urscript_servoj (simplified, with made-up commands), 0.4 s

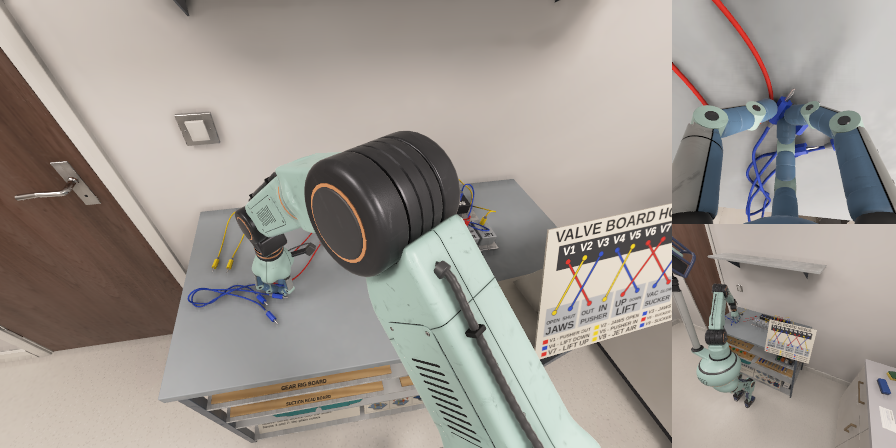R joints -33 39 91 -6 43 -129, 446 305 874, 1 1 -100, -97 24 0, 6, tips 0 -16 145, 6 6 143, -6 6 143. Torso joints 274. Base. Camera 51 201 1523, 67 -7 -74, -10 -99 0
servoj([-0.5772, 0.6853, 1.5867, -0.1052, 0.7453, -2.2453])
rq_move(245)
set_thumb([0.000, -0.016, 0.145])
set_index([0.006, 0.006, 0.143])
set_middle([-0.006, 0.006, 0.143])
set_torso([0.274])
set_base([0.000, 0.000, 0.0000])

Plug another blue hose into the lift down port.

servoj([-0.5753, 0.6877, 1.5865, -0.1011, 0.7492, -2.2490])
rq_move(255)
set_thumb([0.000, -0.003, 0.139])
set_index([-0.006, -0.003, 0.135])
set_middle([0.005, -0.003, 0.134])
set_base([0.000, 0.000, -0.0001])
